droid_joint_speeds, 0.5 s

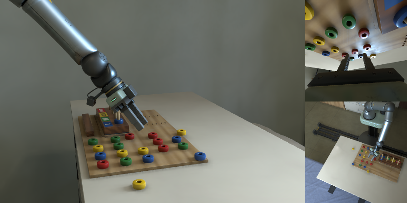R joints -64 51 -39 107 -18 14 84, 573 221 69, 54 -27 -80, 44 90 0, 42. Torso joints 518. Base. Camera 352 -701 371, 26 93 -24, 96 -27 -2

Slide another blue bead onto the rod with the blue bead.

[0.48, 0.29, 0.19, -0.74, 0.14, 0.51, 0.01, 0.62, -0.002, 0.000, 0.000, 0.000]
